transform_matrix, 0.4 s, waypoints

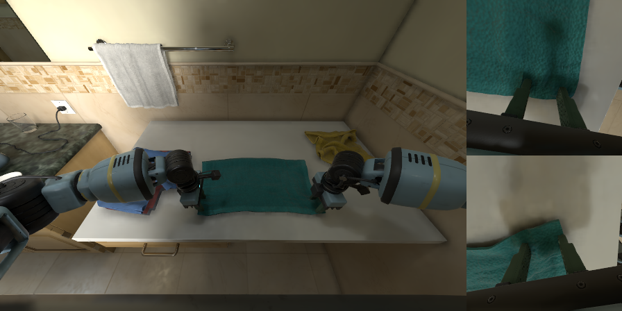R 456 -300 801, 1 1 -100, -100 0 -1, 41. L 462 116 802, 1 -14 -99, -100 0 -1, 39. Base. Head 0 46. Camera 188 0 1329, 70 0 -72, 0 -100 0
right matrix: 0.005 -1.000 0.006 0.456 -1.000 -0.005 0.009 -0.300 -0.009 -0.006 -1.000 0.801; gripper: 0.041
left matrix: 0.001 -1.000 0.011 0.462 -0.990 -0.003 -0.141 0.116 0.141 -0.011 -0.990 0.802; gripper: 0.039
base: 0.000 0.000 0.000
head: 0.001 0.798

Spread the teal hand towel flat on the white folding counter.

right matrix: 0.005 -1.000 0.006 0.456 -1.000 -0.005 0.009 -0.300 -0.009 -0.006 -1.000 0.800
left matrix: 0.001 -1.000 0.011 0.461 -0.990 -0.003 -0.141 0.116 0.141 -0.011 -0.990 0.799
